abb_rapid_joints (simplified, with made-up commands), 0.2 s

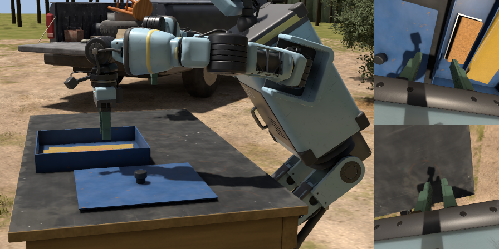R joints 127 63 -75 123 101 -104 61, 422 -288 936, 1 0 -100, 1 -100 0, 20. L joints 140 46 -106 73 102 -90 30, 615 366 901, 0 0 -100, 8 -100 0, 57. Torso joints 310. Base. Camera 625 1701 1223, -16 -96 -22, -99 16 1
T_ROB_R: MoveAbsJ [127.1,63.3,-75.0,123.4,101.5,-103.8,61.2], v10, fine, tool0;
T_ROB_R: g_MoveTo 19.9;
T_ROB_L: MoveAbsJ [139.5,45.8,-105.8,72.8,101.8,-89.6,30.3], v10, fine, tool0;
T_ROB_L: g_MoveTo 56.8;
Set_torso [310.0];
Set_base [0.0,0.0,0.0];

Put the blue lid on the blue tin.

T_ROB_R: MoveAbsJ [126.7,63.4,-75.3,123.4,101.1,-103.5,61.0], v10, fine, tool0;
T_ROB_L: MoveAbsJ [140.5,54.6,-106.0,78.0,100.0,-90.7,26.8], v400, fine, tool0;
Set_torso [312.6];
